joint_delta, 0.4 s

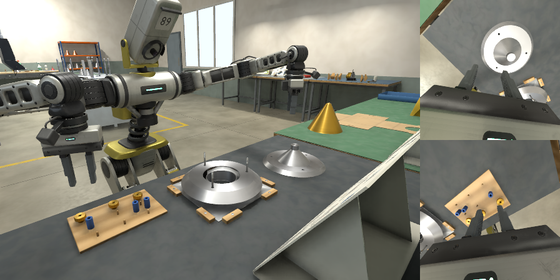R joints 104 82 -93 112 -84 99 -120, 365 -386 961, 0 0 -100, -49 -87 0, 32. L joints 107 49 -95 68 -82 102 -126, 523 362 1023, 0 0 -100, 58 -82 0, 53. Torso joints 356. Base. Camera 911 -529 1224, -65 68 -34, 73 68 -1

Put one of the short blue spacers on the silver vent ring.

R467505484491475458488500
